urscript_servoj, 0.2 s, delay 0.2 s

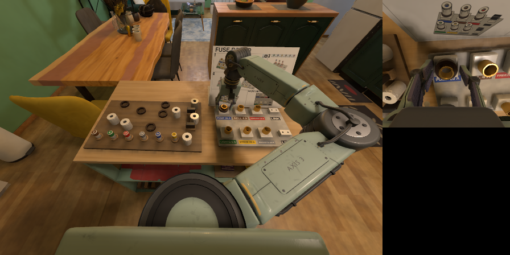R joints 67 99 -88 97 -80 91 -145, 724 -165 58, 0 0 -100, -8 -100 0, 60. Torso joints 596. Base. Head 1 53. Camera 230 1 537, 60 1 -80, 1 -100 0
servoj([1.1778, 1.7347, -1.5388, 1.6967, -1.4036, 1.5801, -2.5341])
rq_move(127)
set_torso([0.596])
set_base([0.000, 0.000, 0.0000])
set_head([0.0135, 0.9316])

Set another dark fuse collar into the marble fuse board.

servoj([1.1286, 1.7952, -1.4790, 1.6775, -1.3371, 1.6347, -2.4897])
